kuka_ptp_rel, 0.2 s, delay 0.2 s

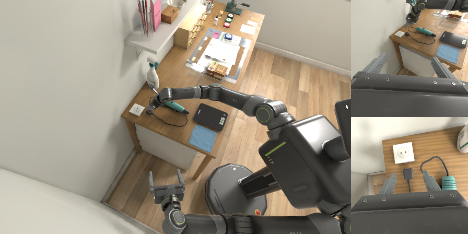R joints 13 58 77 34 -71 45, 525 -675 888, 36 -41 -84, -76 -65 -1, 64. L joints 60 -12 59 61 -90 111, 599 -178 1071, -14 -88 -45, -97 22 -13, 110. Torso joints 719. Camera 664 -5 1848, -23 -47 -85, -94 35 6

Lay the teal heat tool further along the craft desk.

R: PTP_REL {A1 -5.73, A2 3.98, A3 3.84, A4 5.85, A5 0.38, A6 2.17}
L: PTP_REL {A1 -0.04, A2 -0.04, A3 0.13, A4 -0.06, A5 -0.04, A6 0.07}
